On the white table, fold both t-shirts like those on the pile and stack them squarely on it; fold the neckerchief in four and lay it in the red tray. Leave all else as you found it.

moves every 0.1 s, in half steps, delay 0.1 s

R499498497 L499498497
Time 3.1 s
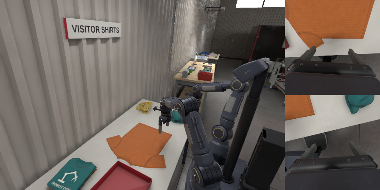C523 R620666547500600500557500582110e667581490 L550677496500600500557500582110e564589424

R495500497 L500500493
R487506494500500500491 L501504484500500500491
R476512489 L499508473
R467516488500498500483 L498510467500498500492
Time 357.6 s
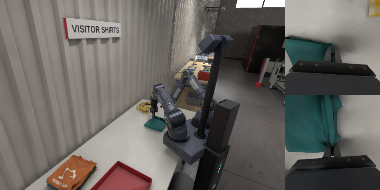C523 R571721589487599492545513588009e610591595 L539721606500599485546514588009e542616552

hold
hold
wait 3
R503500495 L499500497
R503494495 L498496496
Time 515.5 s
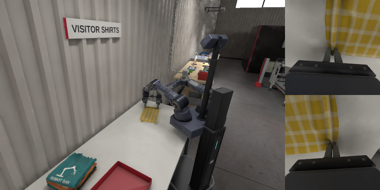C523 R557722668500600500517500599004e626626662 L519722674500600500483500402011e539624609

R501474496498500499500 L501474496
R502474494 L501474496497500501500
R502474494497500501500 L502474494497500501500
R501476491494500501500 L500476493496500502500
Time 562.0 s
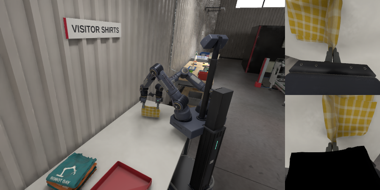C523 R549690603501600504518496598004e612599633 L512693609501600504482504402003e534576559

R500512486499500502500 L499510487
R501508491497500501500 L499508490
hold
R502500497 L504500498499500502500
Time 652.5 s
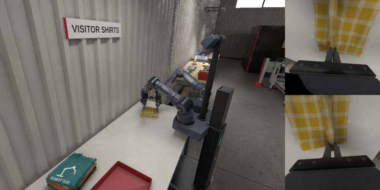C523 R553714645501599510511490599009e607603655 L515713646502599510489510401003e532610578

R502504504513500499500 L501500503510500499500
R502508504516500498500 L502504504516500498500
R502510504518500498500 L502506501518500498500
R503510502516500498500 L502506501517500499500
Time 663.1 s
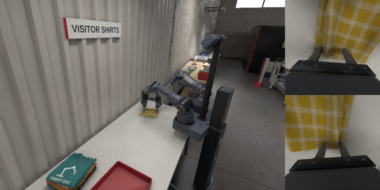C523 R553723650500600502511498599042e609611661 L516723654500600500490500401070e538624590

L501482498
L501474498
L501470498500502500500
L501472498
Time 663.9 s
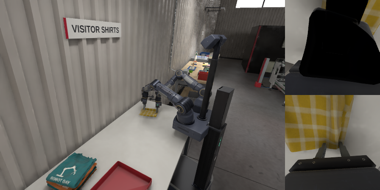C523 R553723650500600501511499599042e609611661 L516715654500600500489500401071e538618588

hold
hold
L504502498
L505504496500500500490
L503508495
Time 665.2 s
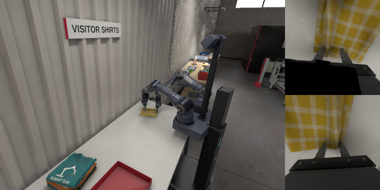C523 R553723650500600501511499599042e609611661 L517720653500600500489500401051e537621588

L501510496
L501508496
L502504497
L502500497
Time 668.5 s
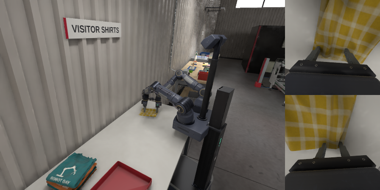C523 R553723650500600502511498599042e609611661 L517723655500600501489501401082e539625591

hold
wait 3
R503498499
R502494501
R502488501 L501504498
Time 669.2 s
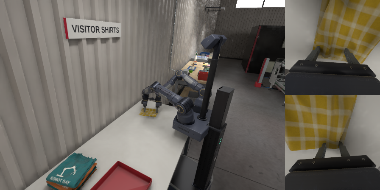C523 R553723650500600502511498599042e609611661 L517723656500600500489501401082e539625591

R503480499500500500505
R503476499
R502474501
R501472503
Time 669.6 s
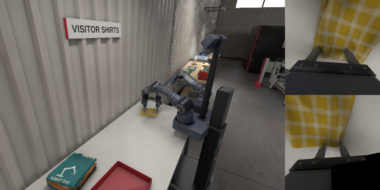C523 R553719650500600502511498599047e611607661 L517723656500600500489501401082e539625591

R502474504498500499508
R502478504
R501484506
R500490500
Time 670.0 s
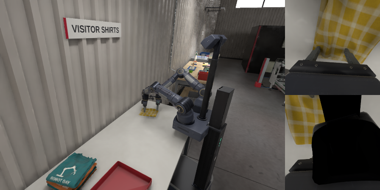C523 R554714651501600501511499599055e613605661 L517723656500600500489501401082e539625591

R501496498
hold
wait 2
R498504499
R496508499499502502500
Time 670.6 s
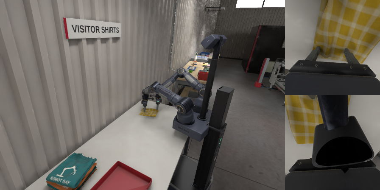C523 R553713651501600501511499599055e613605661 L517723656500600500489501401082e539625591

R494512498
R493516500
R492518497
R492516497
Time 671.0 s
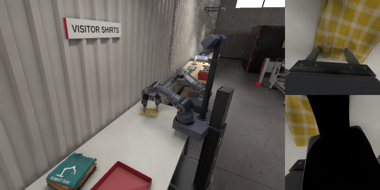C523 R552716651500600500512500599055e611608661 L517723656500600500489501401082e539625591

R493514496499500502500
R496514495
R499516494
R501514496
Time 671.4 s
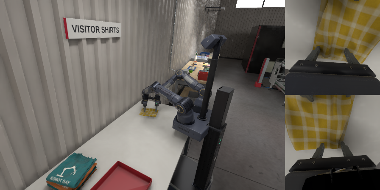C523 R550720651500600500511500599055e609611661 L517723656500600500489501401082e539625591

R502510494
R500506493
R501502491
R501498491
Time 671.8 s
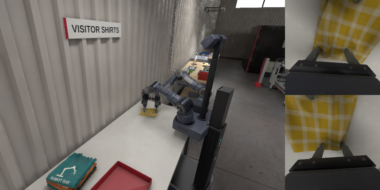C523 R550722649500600500512500599055e608611660 L517723656500600500489501401082e539625591

R499494490
R499490490
R499488490
R501488491
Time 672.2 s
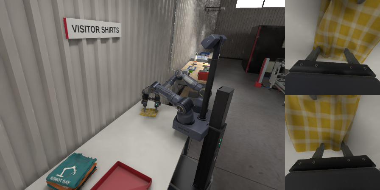C523 R550721648500600500511500599055e608610660 L517723656500600500489501401082e539625591

R501490491
R499490490
R499492490
R501494488
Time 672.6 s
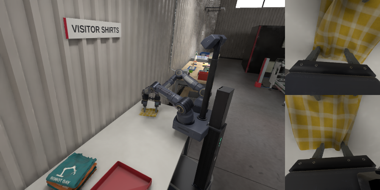C523 R550719646500600500511500599055e608609659 L517723656500600500489501401082e539625591

R499496487
R499496487
R499498487
R499498487
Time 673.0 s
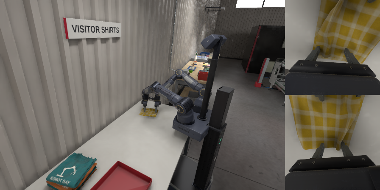C523 R550718644500600500511500599055e607608658 L517723656501600500489501401082e539625591

R501498488
R501498491
hold
R501500498
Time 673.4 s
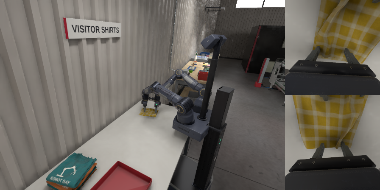C523 R549718642500600500512500599055e607608657 L517723656500600500489501401082e539625591

hold
hold
R501498496
R501500491e498508503
R501500488500498500500
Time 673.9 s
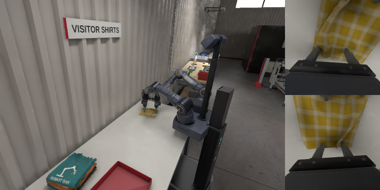C523 R549718641500600500511500599055e607608657 L517723656501600500489501401082e539625591

R501502491
R499502490503500499500
R501504491503500499500
R500506493503500499500
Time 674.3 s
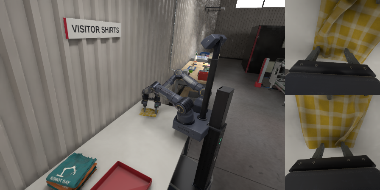C523 R549719639500600501511499599055e605608656 L517723656500600501489501401082e539625591

R501508496503500499500
R501508496
R501508496
R502508497
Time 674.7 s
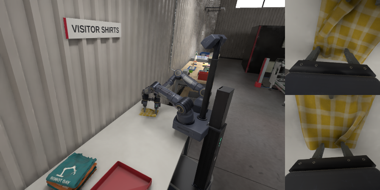C523 R549721638500600502511498599055e604609655 L517723656500600500489501401082e539625591

R501506498
R501504498
hold
hold
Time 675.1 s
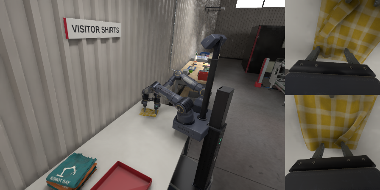C523 R549722638500600502511498599055e603610655 L517723656501600500489501401082e539625591

hold
R503502499
hold
hold
R501502498
hold
R501504498
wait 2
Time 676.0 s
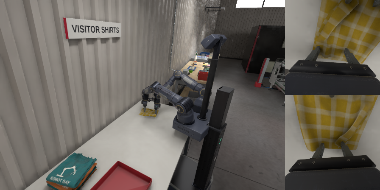C523 R549722638500600502511498599055e603610655 L517723656500600501489501401082e539625591

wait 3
R502504501500500500493
R502504504
R504504505499500502490
R504504505497500501494
R504504505498500499493
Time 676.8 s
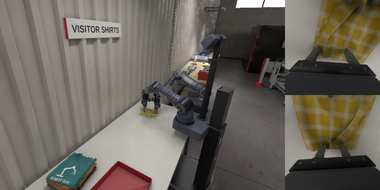C523 R549723639499600502510498599043e604610655 L517723656500600500489501401082e539625591

R502504504
R503504502501500498500
R503506502503500499500
hold
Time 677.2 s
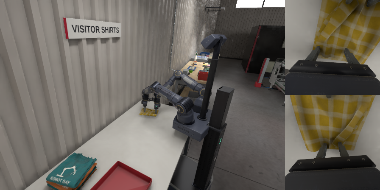C523 R549723640500600503510497599038e603610655 L517723656500600501489501401082e539625591

R503504499
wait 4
R503504499501502498506
R502504497499502497500
R502506494498500499512
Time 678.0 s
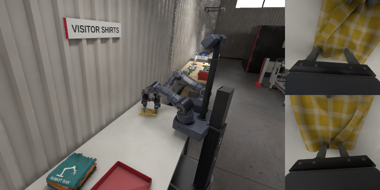C523 R549723640500600504511496599039e603610654 L517723656500600501489501401082e539625591

R503506492
R502504489498500499517
R501504491
R501504491
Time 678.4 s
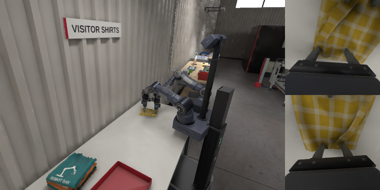C523 R549723639501600503511497599055e603610654 L517723656500600501489501401082e539625591

R502506494
hold
hold
hold
R502504497503500499500
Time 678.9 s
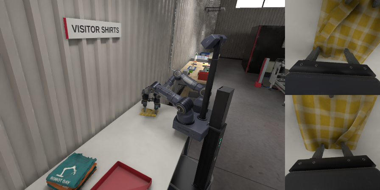C523 R549723638501600503511497599056e603610654 L517723656500600500489501401082e539625591

hold
hold
R504506498
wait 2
R504506498498500499500
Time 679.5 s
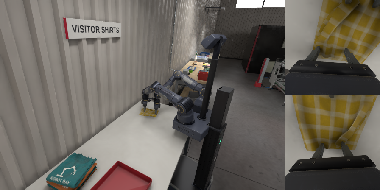C523 R549723638501600504511496599055e602610653 L517723656500600500489501401082e539625591

R504506498497500501500
hold
hold
R503504499498500499505
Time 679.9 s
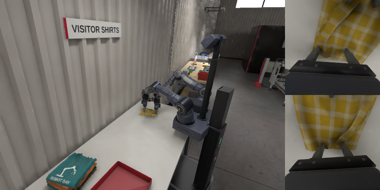C523 R549723638500600503511497599056e603610654 L517723656500600500489501401082e539625591

R503506502
R503506502498500499510
R504504505498502499500
R504506508496502499515
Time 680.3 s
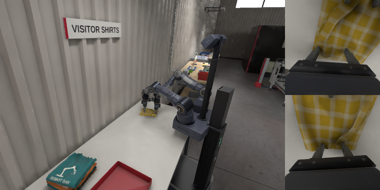C523 R549723639500600502512498599065e603611655 L517723656500600501489501401082e539625591

hold
R504504505498502499506
R504506505
R503504507500502500505
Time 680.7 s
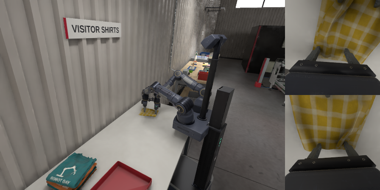C523 R549723640500600500513500599076e604611656 L517723656500600501489501401082e539625591

R504504508
R506506506498502499505
R504504505
R504504505
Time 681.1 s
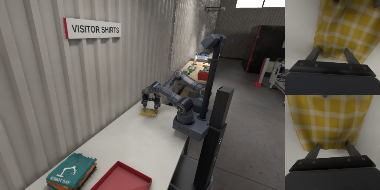C523 R549723641500600500514500599086e605611657 L517723656500600501489501401082e539625591

hold
R503506502
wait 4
R504504501500502500500
R504504501502502501500
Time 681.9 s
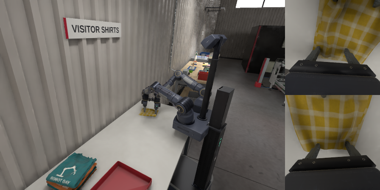C523 R549723641500600500514500599085e605611657 L517723656500600501489501401082e539625591

hold
R502504501500500500505
R503506502500502500500
R504504505500502500510
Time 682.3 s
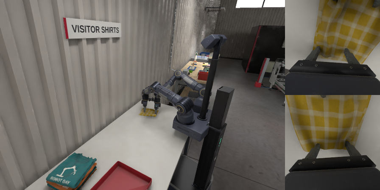C523 R549723642500600500514500599086e605611657 L517723656500600501489501401082e539625591

R506504506500502500500
R504504508500504500515
R506506506
R506504506499502497505
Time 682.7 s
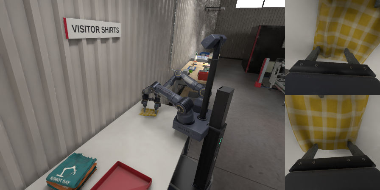C523 R550723643499600500516500599100e606611657 L517723656500600501489501401082e539625591

R507504507499502497500
R506506506500504500505
R506506506
R506506506
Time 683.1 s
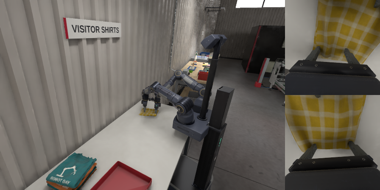C523 R550723644499600500518500598110e606611658 L517723656500600501489501401082e539625591

hold
R503504502
hold
hold
R504506501
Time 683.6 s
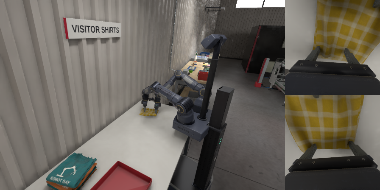C523 R550723644499600500518500598110e606611658 L517723656500600501489501401082e539625591

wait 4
R503496499
R504494501
R503488499
R503480499
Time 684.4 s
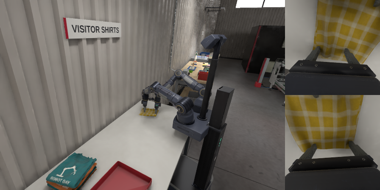C523 R551722645500600500518500598110e607610658 L517723656501600500489501401082e539625591

R500476500
R500478500500500500486
R500482500
R502488504500496500470
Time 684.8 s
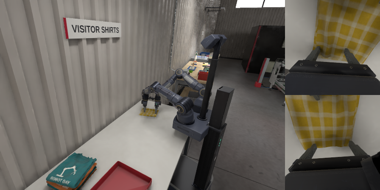C523 R551717645500600500518500598110e608607658 L517723656500600500489501401082e539625591

R504490512498494499500
R506490516498494499460
R505492518500494500470
R507496519500494500478
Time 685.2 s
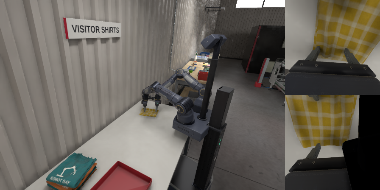C523 R551716648500600500513500599067e610606660 L517723656500600500489501401082e539625591

R505498518
R504498512501498498500
hold
hold
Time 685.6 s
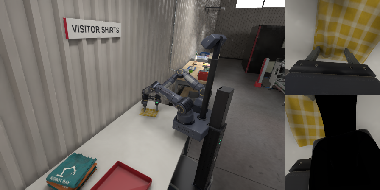C523 R552715651501600500511500599060e611607661 L517723656500600500489501401082e539625591

hold
R499502497
R497506493
R497510491501498503500
R495512489
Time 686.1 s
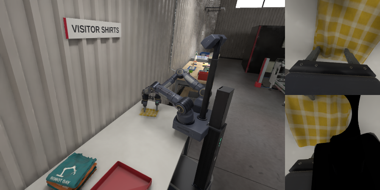C523 R552716650501600500511500599060e610607660 L517723656500600500489501401082e539625591

R497514491
R497514493
R499516497
R501516498
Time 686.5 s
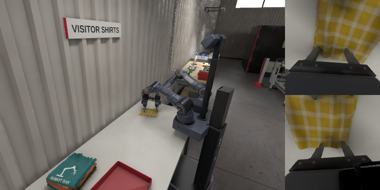C523 R551720648500600500511500599060e609610660 L517723656500600501489501401082e539625591

R501514498
R501510498
hold
hold
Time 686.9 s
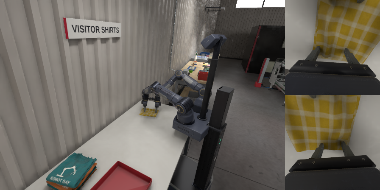C523 R551723648500600500511500599060e608611660 L517723656500600501489501401082e539625591

hold
R501500498
R501502498
R501504498
R501506498
hold
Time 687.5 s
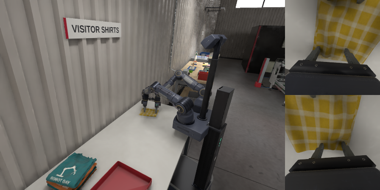C523 R551723648500600500511500599060e608611660 L517723656500600501489501401082e539625591

R501506498500500500500
R501504498
hold
hold
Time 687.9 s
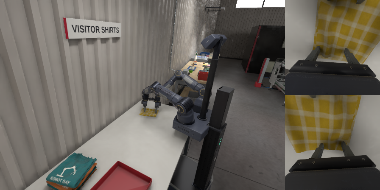C523 R551723648500600501511499599060e607611659 L517723656500600501489501401082e539625591

hold
R503504499500500500505
R503504502
R502506504500500500510
R503504507
R503504507500500500513
R504506505
R504506505
